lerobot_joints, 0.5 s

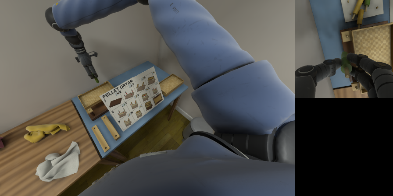R joints 111 -1 -116 77 -69 26 -21, 826 163 983, -2 0 -100, -99 -14 2, 8, tips 0 -15 176, 15 15 177, -15 15 177. Torso joints 670. Base. Camera 128 -27 1477, 57 -20 -80, -33 -94 0
{"j1.pos": 110.5, "j2.pos": -1.0, "j3.pos": -115.9, "j4.pos": 76.6, "j5.pos": -69.5, "j6.pos": 26.4, "j7.pos": -20.7, "grip.pos": 5, "thumb_x.pos": 0.0, "thumb_y.pos": -15.3, "thumb_z.pos": 175.8, "index_x.pos": 15.2, "index_y.pos": 15.3, "index_z.pos": 177.4, "middle_x.pos": -15.2, "middle_y.pos": 14.5, "middle_z.pos": 177.4, "t1.pos": 670.1, "forward.pos": 0.0, "left.pos": 0.0, "turn_left.pos": 0.0}

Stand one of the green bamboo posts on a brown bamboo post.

{"j1.pos": 110.1, "j2.pos": -9.5, "j3.pos": -112.0, "j4.pos": 73.8, "j5.pos": -71.1, "j6.pos": 27.1, "j7.pos": -13.9, "grip.pos": 0, "thumb_x.pos": 0.0, "thumb_y.pos": 3.5, "thumb_z.pos": 167.0, "index_x.pos": 15.2, "index_y.pos": -0.4, "index_z.pos": 170.7, "middle_x.pos": -15.2, "middle_y.pos": -1.1, "middle_z.pos": 170.7, "t1.pos": 670.5, "forward.pos": 0.0, "left.pos": 0.1, "turn_left.pos": 0.0}
